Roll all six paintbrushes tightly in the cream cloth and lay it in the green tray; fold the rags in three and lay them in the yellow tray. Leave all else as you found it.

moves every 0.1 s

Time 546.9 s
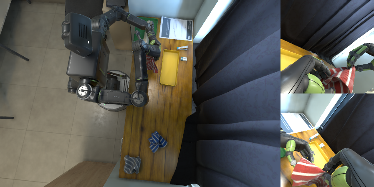C579 R523727365500600500596500527000t515544623i521555626m504555624r487550622l472552609e500689281 L523746379459497409409500541030t515475624i521431625m504431625r487430622l472428609e452744464

hold
L498498499
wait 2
Lt500501500r500502500l500502500
Lt500496500i500503500m500501500
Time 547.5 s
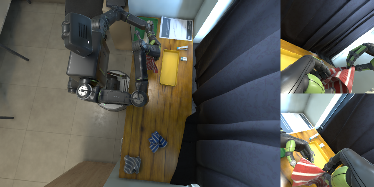C579 R523727365500600500596500527000t515544623i521555626m504555624r487550622l472552609e500689281 L522746379459497409409500541030t515476624i521431625m504431625r487431622l472428609e452744465

Lt500498500i500501500m500502500r500501500e499506496
Lt500496499i500503499
Lt500501500i500499500
Li500499500
Lt500501500i500499500r500503500l500504500
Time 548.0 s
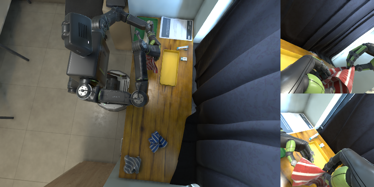C579 R523727365500600500596500527000t515544623i521555626m504555624r487550622l472552609e500689281 L522746379459497409409500541026t515474624i521432625m504432625r487432622l472430610e451746464

L500499499t501493499i500504499m500502499
Lt500498500i500501500m500501500e499505497
Lt501492498i500504499m500503499
Lt499501501i500501501m500502501
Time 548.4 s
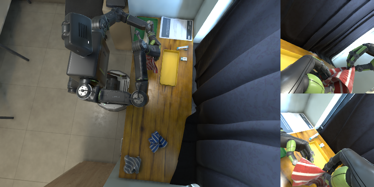C579 R523727365500600500596500527000t515544623i521555626m504555624r487550622l472552609e500689281 L523746379459497409409500541018t516468623i521435624m504435625r487435622l472433610e451747463

Lt500497500i500501500m500501500
Lt499503502i500500501m500501501
Lt500496499i500503499m500502499
Lt500498500i500504500m500504500r500505500l500505500
Lt500497500i500504500m500505500
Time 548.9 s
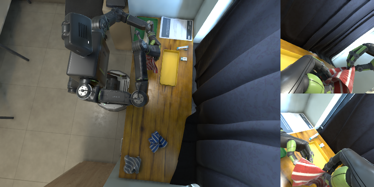C579 R523727365500600500596500527000t515544623i521555626m504555624r487550622l472552609e500689281 L523746379459497409409500541013t515466624i521439625m504438625r487437622l472436610e451747463

Lr500505500l500506500e499506496
L500500499t500498500i500504500m500505500r500505500l500504500
L500500499499500501500t500497500i500504500
Lt500499500i500501500m500501500r500505500l500504500
